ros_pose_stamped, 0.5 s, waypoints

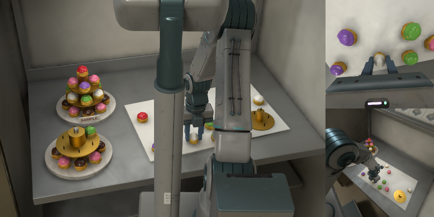R 485 53 30, 0 0 -100, 18 -98 0, 33. Camera -719 163 1068, 79 0 -61, 0 -100 1
pose: {position: {x: 0.4852, y: 0.0526, z: 0.0299}, orientation: {x: -0.996, y: -0.092, z: 0.000, w: 0.001}}
gripper: {position: 0.0326}

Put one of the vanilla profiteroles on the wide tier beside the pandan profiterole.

pose: {position: {x: 0.4406, y: 0.2370, z: 0.0966}, orientation: {x: -0.971, y: -0.237, z: 0.002, w: -0.001}}
gripper: {position: 0.0294}
